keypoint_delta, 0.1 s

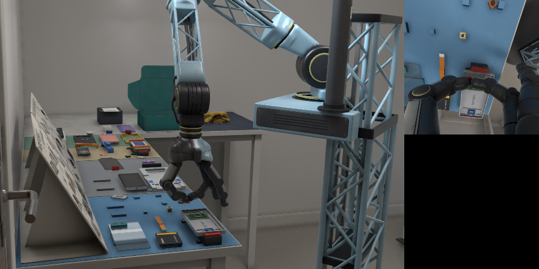R -23 471 1367, -1 100 -1, 93 1 37, 2, tips 0 -17 158, 30 98 176, 0 8 160, -30 94 176. Base. Camera 1336, 1 21 98, 100 -3 0

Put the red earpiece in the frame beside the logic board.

R524512501506501505499500499t500505497i500500500m500493496r500500500 B500500500
